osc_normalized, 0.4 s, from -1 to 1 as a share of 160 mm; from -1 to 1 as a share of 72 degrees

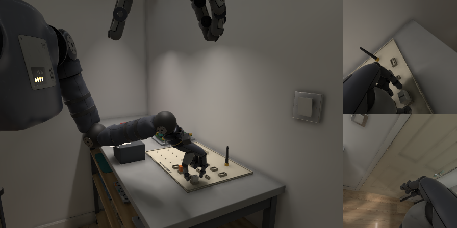R 400 -270 454, 0 0 -100, 100 0 0, 96, tips 15 -12 123, 21 106 124, 4 106 125, -13 107 122, -28 104 102. L 515 157 35, -1 -1 -100, -92 -39 1, 22, tips 15 -21 124, 15 -73 126, 6 -43 74, -10 -41 66, -21 -39 60. Base. Camera 390 -574 414, 6 97 -21, 100 -6 0

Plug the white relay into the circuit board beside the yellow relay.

[0.000, 0.000, 0.000, 0.000, 0.000, 0.000, -1.00, 0.000, 0.000, 0.000, 0.000, 0.000, 0.000, 0.000, 0.000, 0.000, 0.000, 0.000, 0.000, 0.000, 0.000, 0.000, 0.000, 0.000, 0.000, 0.000, 0.000, 0.000, 0.71, 0.000, -0.030, 0.000, -0.003, 0.044, -0.007, 0.000, 0.000, 0.000, 0.000, 0.000, 0.000, 0.000, 0.000, 0.000, 0.000, 0.000, 0.000]
